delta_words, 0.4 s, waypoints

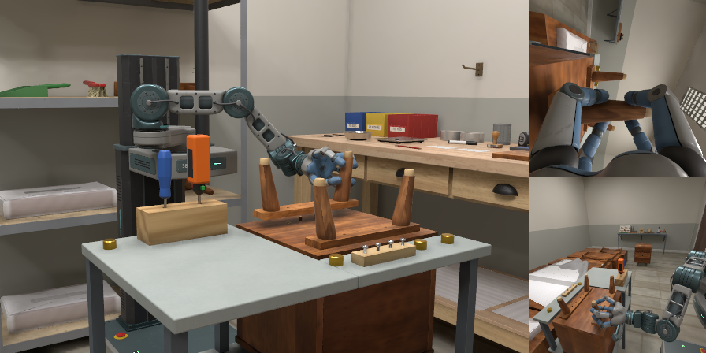R 216 208 1466, 53 0 -85, -48 -83 -30, 43, tips 0 -33 155, 28 0 156, 0 29 156, -34 0 156. Base. Camera 321, 0 15 99, 100 0 0

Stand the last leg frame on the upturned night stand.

R right 1 down 12 near 2 tipleft 1 close 14t500523490i460504475m502458472r542504474 B500500500
